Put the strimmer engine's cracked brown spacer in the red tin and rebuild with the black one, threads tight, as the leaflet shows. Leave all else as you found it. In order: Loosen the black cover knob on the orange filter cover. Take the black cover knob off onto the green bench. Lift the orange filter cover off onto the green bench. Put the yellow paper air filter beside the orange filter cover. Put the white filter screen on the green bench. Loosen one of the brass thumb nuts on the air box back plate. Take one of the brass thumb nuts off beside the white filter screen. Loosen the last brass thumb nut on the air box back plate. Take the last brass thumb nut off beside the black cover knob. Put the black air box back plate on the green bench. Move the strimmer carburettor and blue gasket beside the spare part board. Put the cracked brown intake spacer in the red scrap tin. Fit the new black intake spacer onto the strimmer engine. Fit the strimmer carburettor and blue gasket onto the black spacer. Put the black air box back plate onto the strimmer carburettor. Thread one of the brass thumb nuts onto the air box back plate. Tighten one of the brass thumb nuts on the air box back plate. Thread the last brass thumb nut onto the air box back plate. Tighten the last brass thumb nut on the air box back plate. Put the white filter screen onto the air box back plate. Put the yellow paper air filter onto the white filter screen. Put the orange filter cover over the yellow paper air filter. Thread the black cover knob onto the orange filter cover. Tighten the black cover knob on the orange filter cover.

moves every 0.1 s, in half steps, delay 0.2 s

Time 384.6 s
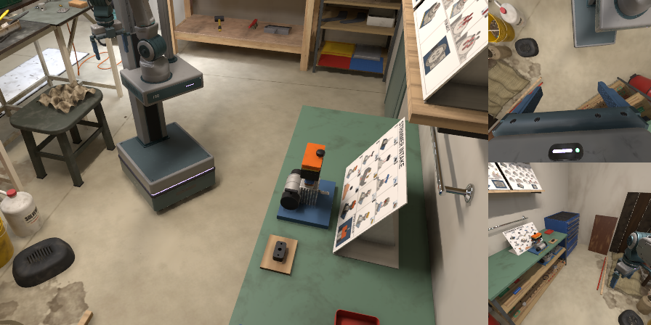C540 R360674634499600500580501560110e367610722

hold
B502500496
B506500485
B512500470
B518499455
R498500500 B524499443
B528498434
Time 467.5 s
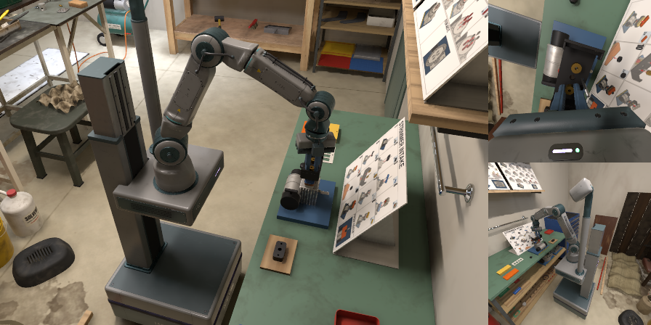C540 R550706490500600500598500518016e473617521

R500498500500380500500
R500498500500382500500
R500498500500382500500
R500498500500382500500
R500498500500382500500
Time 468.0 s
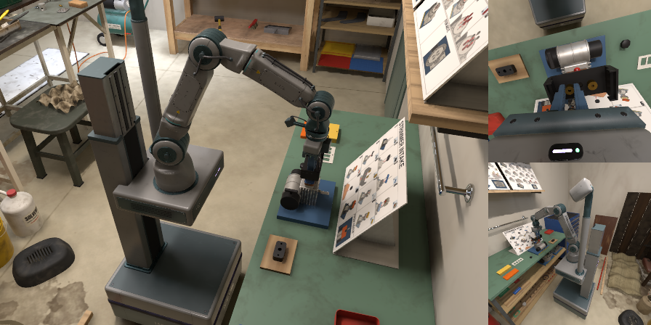C540 R550706490500600500529500596016e471617517

R500498500500380500500
R500498500502380500500
R500498500502382500500
R500498500500382498500
R500498500500382498500
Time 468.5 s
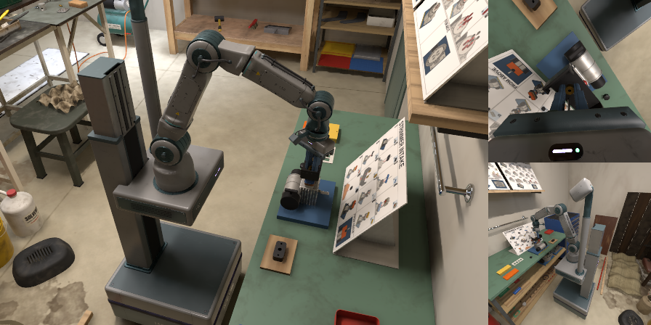C540 R550706490499600500421500562016e470617512

R500498500500380500500
R500498500500380500500e498500494
R500498500500382500500
R502498500500382500500
R502498500500386500500
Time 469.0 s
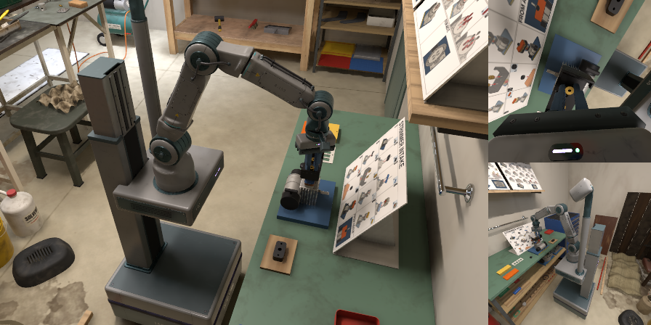C540 R550706490500600500409500459016e469617509

R502498500502398500500
R502498500502420500500
R502498500500456498500
R502498500500486498500
hold
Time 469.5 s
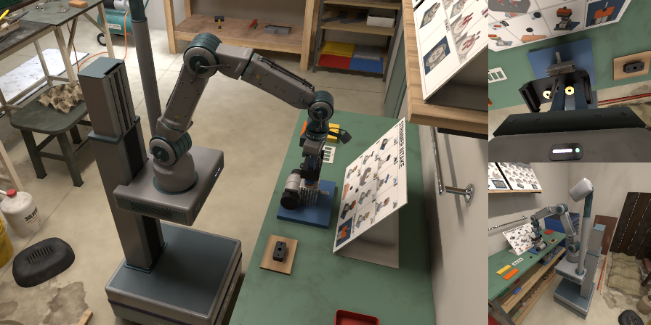C540 R550706490499600500464500407016e469617507

hold
R502498500500500500510
R502498500500500500509
hold
hold
R496496500500512500500
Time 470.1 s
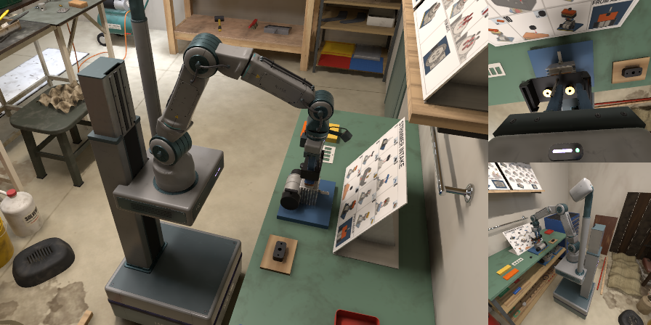C540 R550706490500600500466500406025e469617506

R490482504500542500500
R486472506500574500500
R490480504500598500500
R496494500500612500500
R500500500500618500500
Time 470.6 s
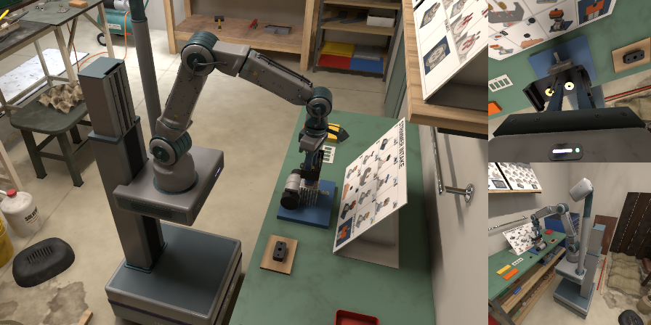C540 R548703491500600500441500419025e466616508

R500500500500618500500
R500500500500618500500
R500500500500620502500
R500500500500620502500
R500500498500618500500
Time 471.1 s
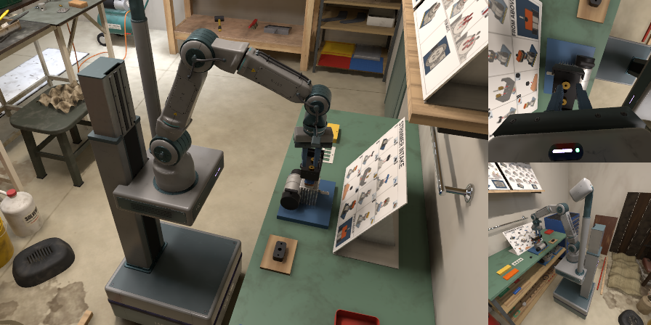C540 R548702491500600500403500523025e466615512

R500500498500618500500
R498500500500618500500
R500502500500618500500
R500500500500620500500
R500500500500620502500
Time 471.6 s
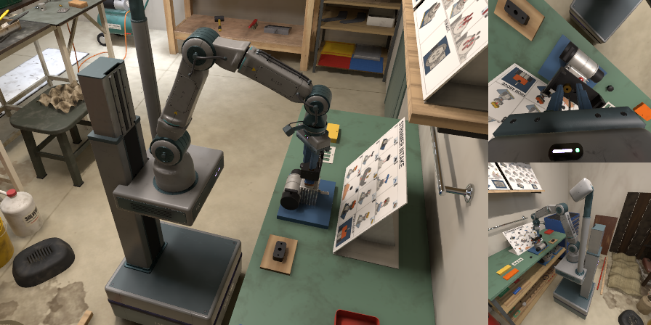C540 R548702491500600500475500597025e467615515

R500500500500618502500
R500500500500618500500
R500498500500618500500
R500500500500620500500
R500500500500620500500e506502520
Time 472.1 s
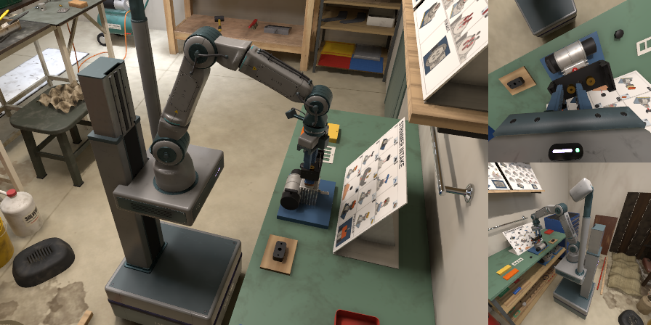C540 R548702491500600500567500574025e468615517

R500500500500618500500
R500500502500618500500
R500500500500618500500
R498500500500618500500
R500500500500620502500
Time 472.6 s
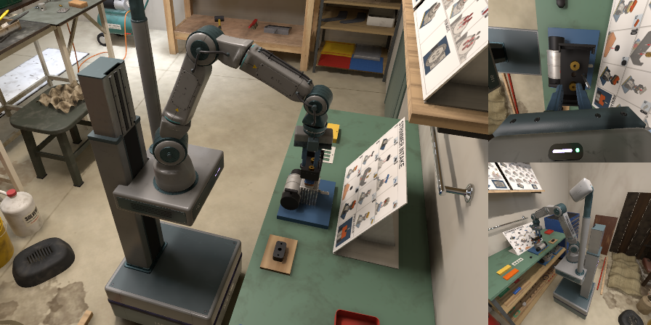C540 R548702491500600500597500475025e469616521

R500500500500620502500
R500500500500618500500
R500504500500614500500
R508518496500602500500
R516528496500580500500
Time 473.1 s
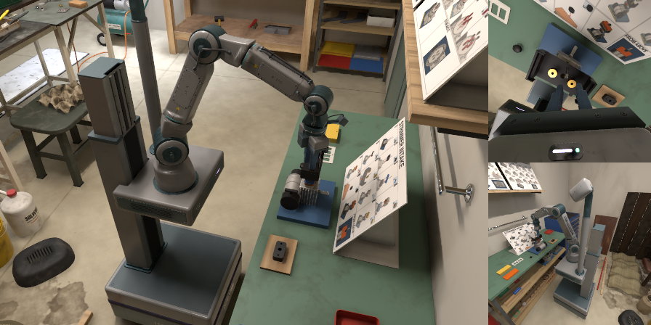C540 R548702491500600500522500403025e471617525

R510520496500542500500
R502506498500514500500
hold
hold
R500500500500498500487
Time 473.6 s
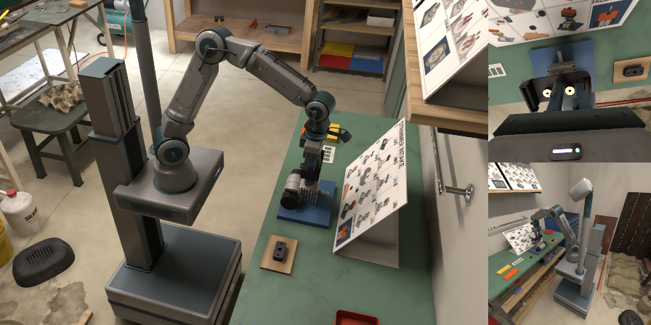C540 R550706490500600500465500406025e475619528

hold
hold
hold
R500500500500490500500
R500500500500460500495
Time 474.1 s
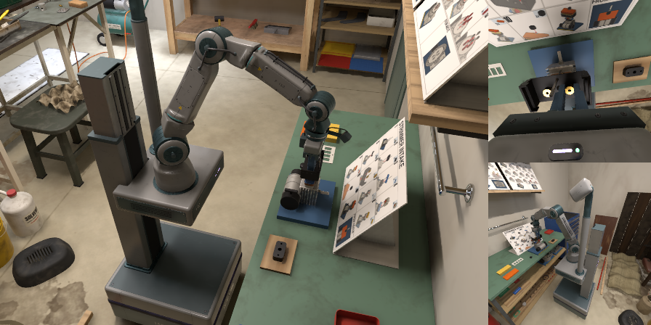C540 R550706490500600500466500406016e475619528

R500500500500426500500
R500500500500402500500
R500498500500388498500
R500498500500382498500
R500498500500382498500
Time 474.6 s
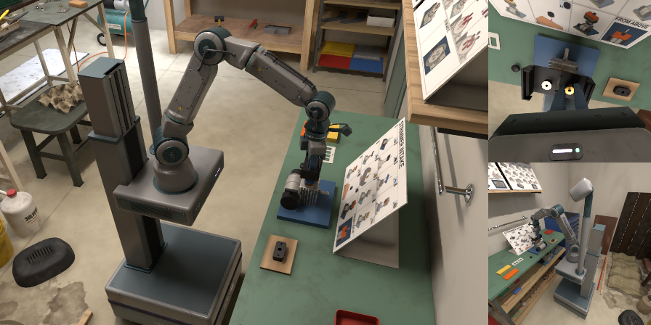C540 R550706490500600500512500401016e474618525

R500498500500382500500
R500498500500380500500
R500498500500380500500
R500498502500382500500
R500498502502382500500
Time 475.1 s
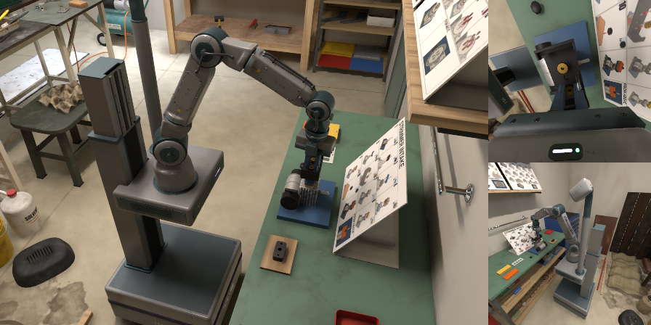C540 R550706490500600500594500465016e472617520

R500498502502380500500
R500498500500380500500
R500498500500382498500
R500498500500382498500
R500498500500382500500
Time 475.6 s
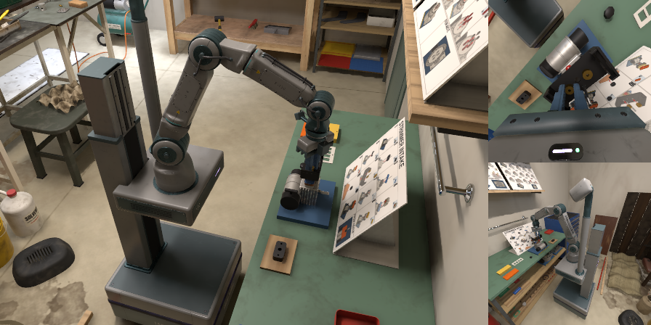C540 R550706490500600500567500575016e471617516

R500498500500382500500
R500498500500380500500
R500498500500380500500
R498498500500382500500
R500498500500382500500
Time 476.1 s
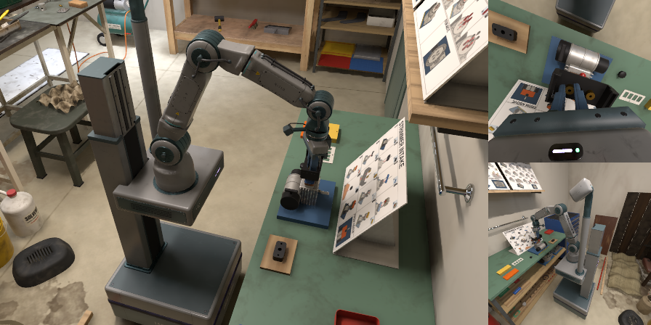C540 R550706490500600500465500594016e470617512

R500498500500380500500
R500498500500380500500
R500498500502382500500
R500498500502382500500
R500498500500382500500
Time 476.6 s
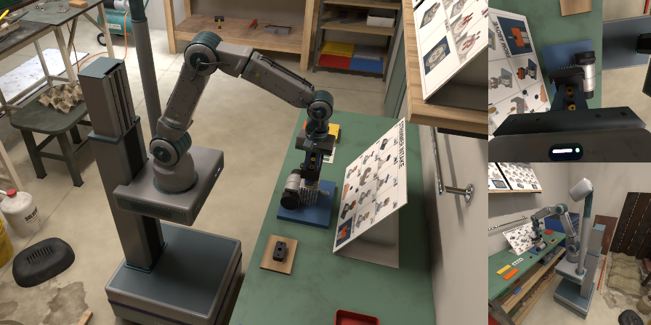C540 R550706490500600500401500512016e469617508

R500498500500382498500
R500498500500386498500
R500498500500398500500
R500498500500420500500
R500498500500456500500
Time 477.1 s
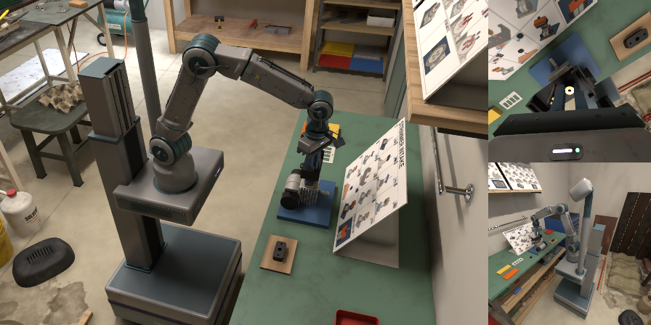C540 R550706490500600500441500419016e468617504

hold
hold
hold
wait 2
R500496500
hold
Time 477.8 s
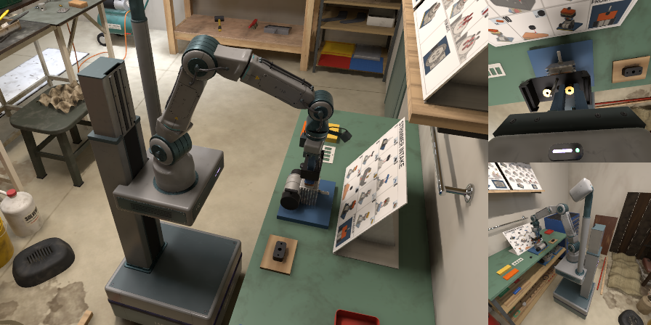C540 R550706490500600500465500406016e468617504

hold
R500496500500500500510
R500496500500500500509
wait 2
R496496500500510500500
R490482504500540500500
R486474506500572500500
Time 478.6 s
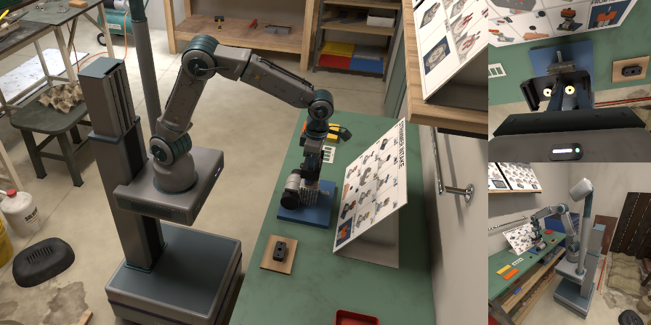C540 R550706490500600500465500406025e468617504

R490482504500598500500
R496494500500612500500
R500500498500618500500
R500500500500620500500
R500500500500620500500
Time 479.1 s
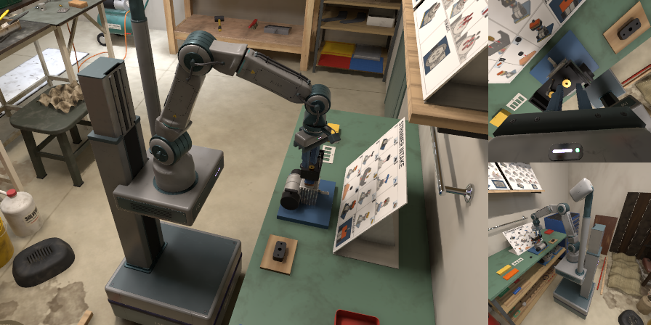C540 R547702491500600500414500449025e465615507

R500500500500618500500
R500500500500618500500
R500500500500618502500
R500500500500618502500
R500500500500620500500
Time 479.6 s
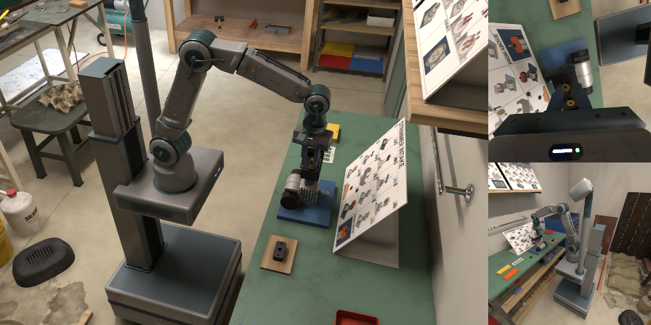C540 R547702491500600500415500553025e466615511

R500500500500620500500
R500500500500618500500
R500500500500618500500
R500500500500620500500
R500500498500620500500
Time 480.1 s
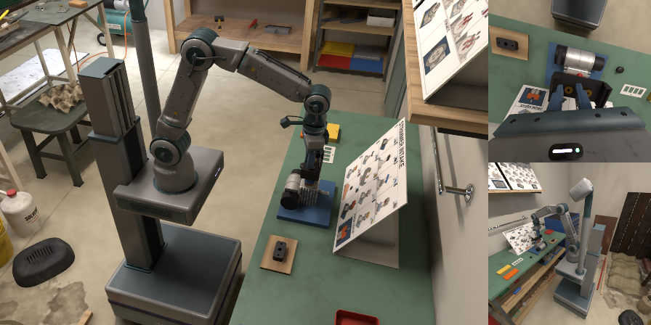C540 R548702491500600500508500600025e467615513

R500500498500618500500e506502518
R500500500500618500500
R500500502500618500500
R500500500502618500500
R500500500502618500500
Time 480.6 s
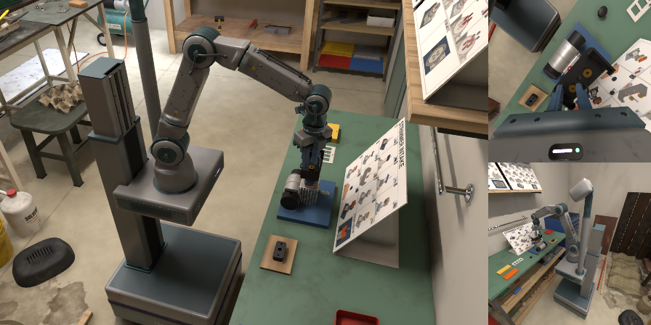C540 R548702491500600500592500539025e468616517

R500498500500620502500
R500500500500620502500
R500500500500618500500
R500500500500618500500
R500500500500618500500
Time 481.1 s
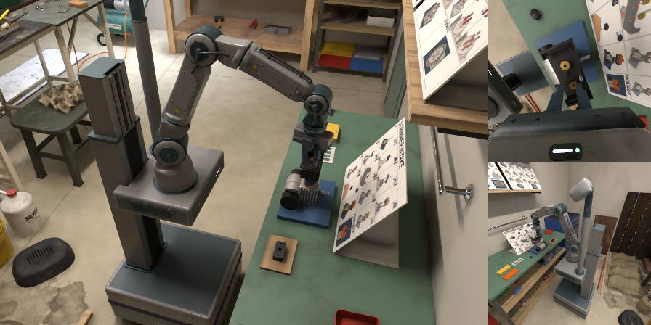C540 R548702491500600500569500428025e469616521

R502504500500612502500
R506512498500590502500
R510522496500568500500
R510522496500548500500e526512526
R506512498500526500500e520510526
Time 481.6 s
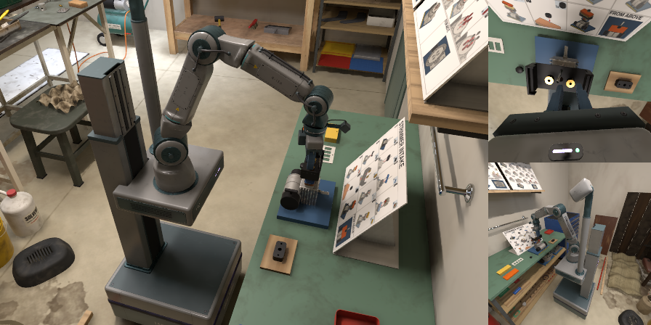C540 R548703491500600500488500401025e471617523

hold
hold
hold
R500500500498500500487
R500500500
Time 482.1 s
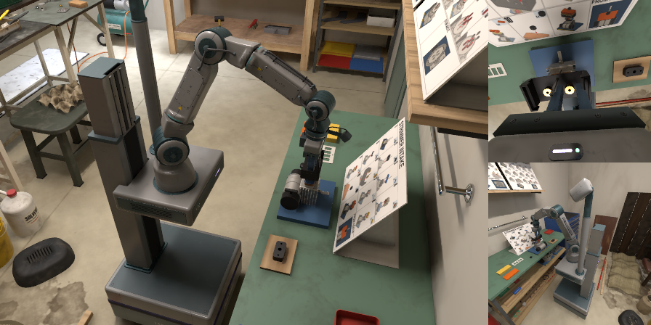C540 R550706490500600500465500406025e474618527

R500500500500500500500
hold
R500500500500488500495
R500500500500458500500
R500500500500426500500
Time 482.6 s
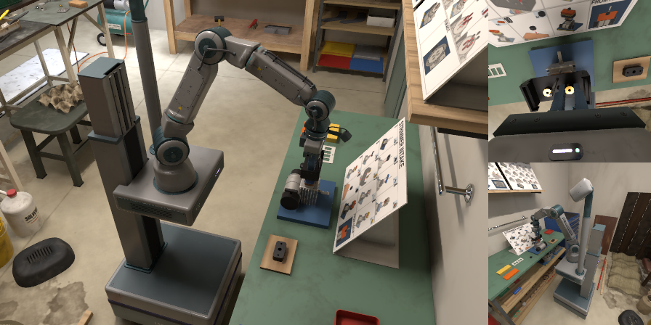C540 R550706490500600500468500405016e474618527

R500500500500402500500
R500500500500390500500
R500500500500386500500
R500500500500386498500
R500500500502386498500
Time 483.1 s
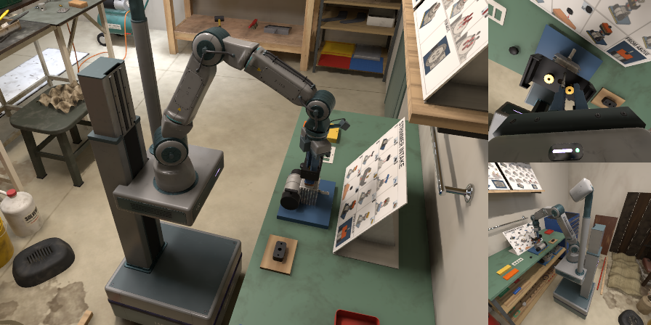C540 R550706490500600500552500415016e473618523

R500500500500386500500
R500500500500386500500
R500500500500386500500
R500500500500386500500
R500500500500384500500
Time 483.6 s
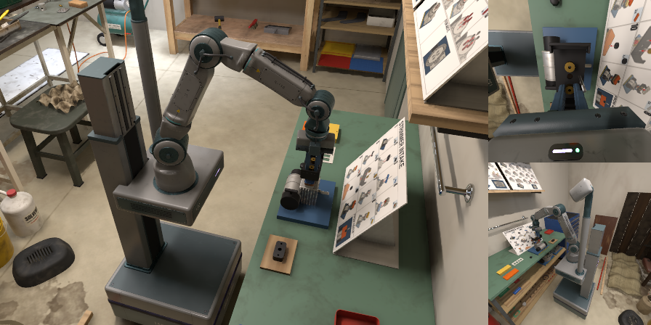C540 R550706490500600500600500502016e471617519

R500500500500384500500
R500500500500386500500
R500500500502386500500
R500500500502386500500
R500500500500386500500
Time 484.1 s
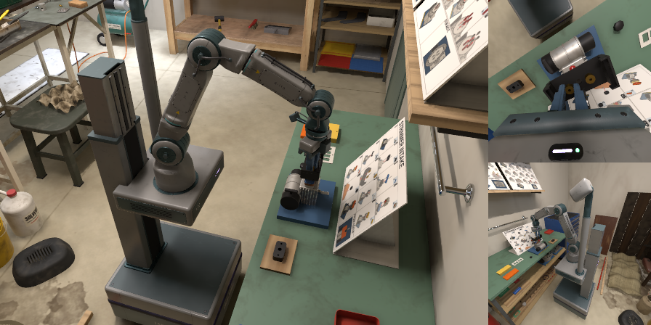C540 R550706490500600500556500583016e470617516

R500500500500384498500
R500500500500384498500
R500500500500386500500
R500500500500386500500
R500500500500386500500
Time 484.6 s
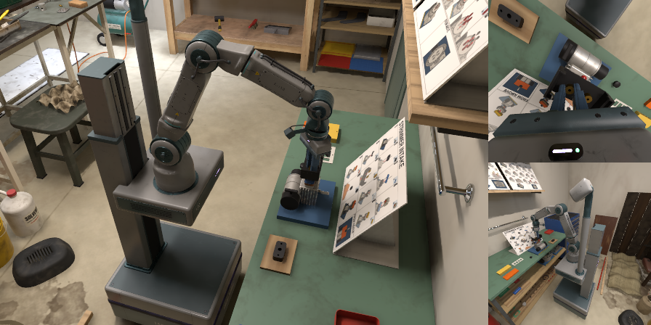C540 R550706490500600500456500590016e469617512

R500500500500386500500
R500500500500386500500
R498500500500384500500
R498500500502384500500
R498500500502386500500
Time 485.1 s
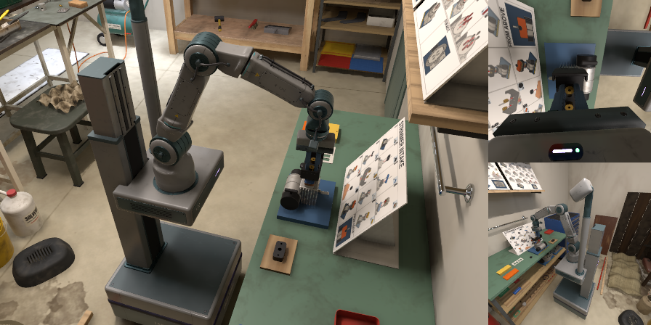C540 R550706490500600500400500507016e469617509

R498500500500386500500
R498500500500386500500
R498500500500398500500
R498500500500428500500
R498500500500456500500
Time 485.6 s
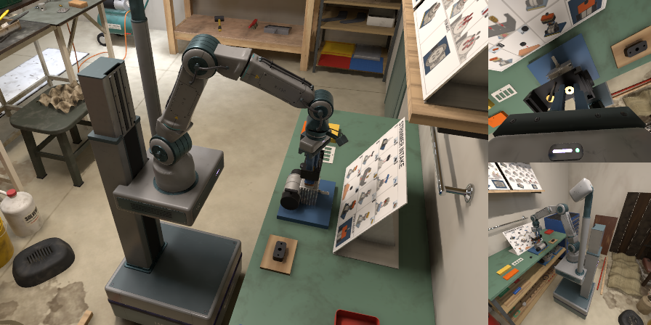C540 R550706490500600500444500417016e468617505

R498500500500468500500e498502484
R498502502500468500500e495508456
R498502502502468502500e491514432
R498502502502470502500e491522420
R498502502500468500500e492530412
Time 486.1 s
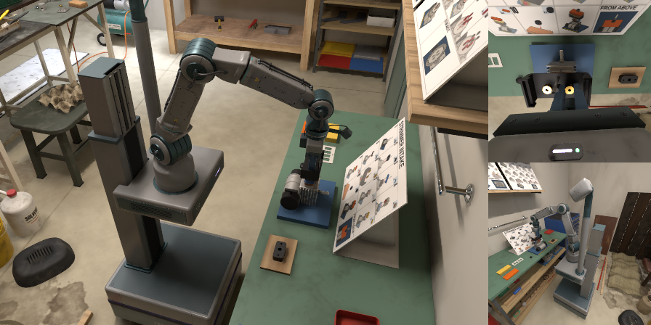C540 R550706490500600499482499402016e467618500

R498500502502458500500e496550388
R498496502502450502500e502576366
R498494502502452500500e510592366
R500492500502472498500e510566414
R500498500e505528468
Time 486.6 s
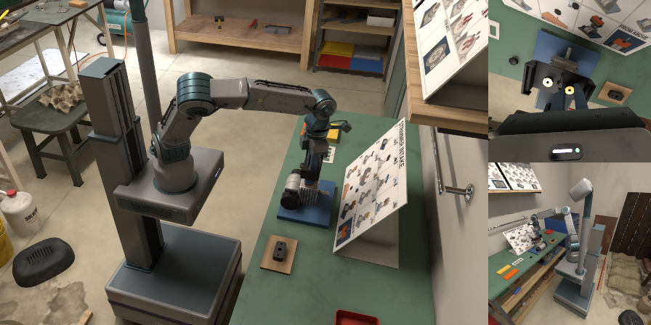C540 R550705490500600499519499402016e465629474

hold
hold
R500484498e500502498
R502466496500502500500e502504496
R510450488500508500500e508512490
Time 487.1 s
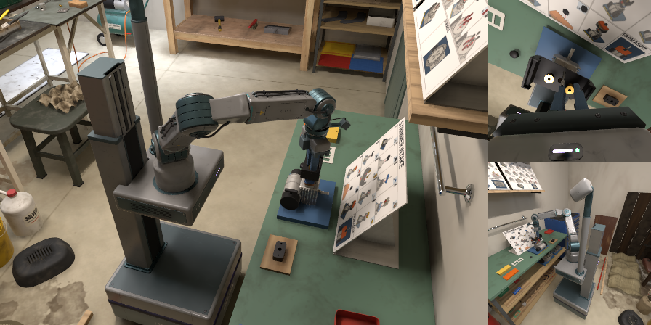C540 R550703490500600500527500404016e466637463

R520440480500522500500e516510498
R532434479500546502500e524494520
R542432491500572500500e531480543
R545452529498592500500e537470565
R545474567498604500500e541466579
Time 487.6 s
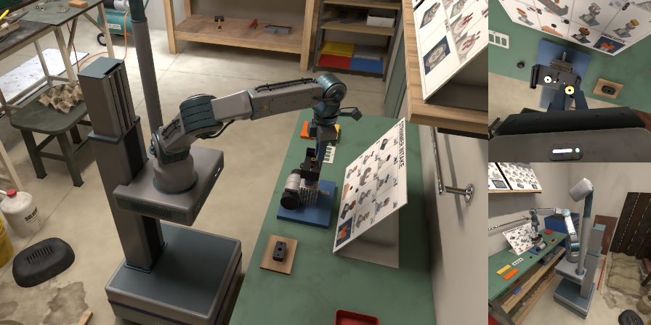C540 R555689486500600501502501400016e469638463

R542490597498608500500e543470583
R540500609500610498500e543480579
R538508611500612498500e543490575
R536516609500612498500e545498571
R534532603500612500500
